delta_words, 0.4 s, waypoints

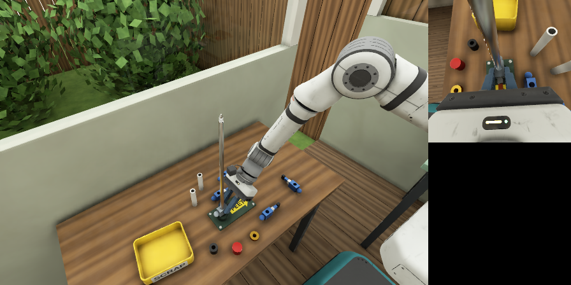R 16 699 424, -54 75 -39, -59 1 81, 21. Camera 751, -2 68 73, 100 3 0

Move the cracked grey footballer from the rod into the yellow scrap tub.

R up 20 tipleft 1 close 21
